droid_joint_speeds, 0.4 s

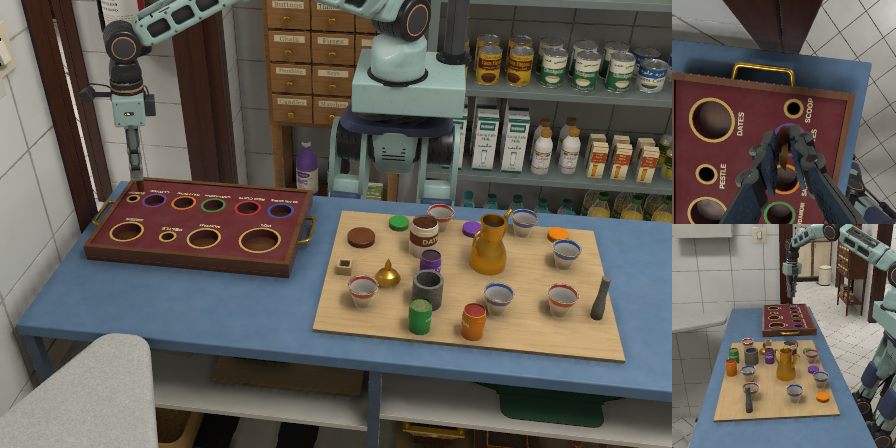R joints 39 58 -26 59 23 64 6, 440 -526 117, 2 -6 -100, -93 -37 0, 15. Torso joints 418. Base. Camera 1681 76 904, -81 -11 -58, -14 99 0

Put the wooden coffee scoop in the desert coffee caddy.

[0.13, 0.18, 0.03, -0.23, 0.02, 0.04, -0.04, 0.95, 0.000, 0.000, 0.000, 0.000]
